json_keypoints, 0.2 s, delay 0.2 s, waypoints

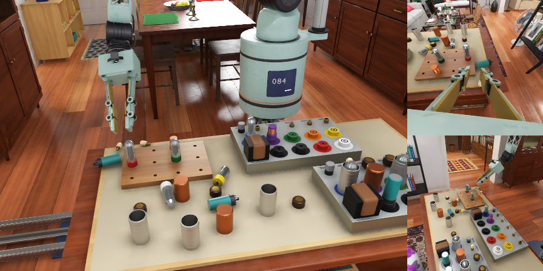R 474 -645 96, 78 -3 -63, -16 -98 -14, 33. Base. Camera 1453 -517 617, -85 11 -52, 15 99 -3
{"arm": {"points": [381.2, -640.5, 171.7, 478.5, -618.9, 99.9, 470.1, -670.3, 92.3]}, "base": [0.0, 0.0, 0.000]}

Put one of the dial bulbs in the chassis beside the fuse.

{"arm": {"points": [377.3, -638.3, 140.3, 477.7, -636.2, 69.6, 465.1, -687.2, 69.6]}}
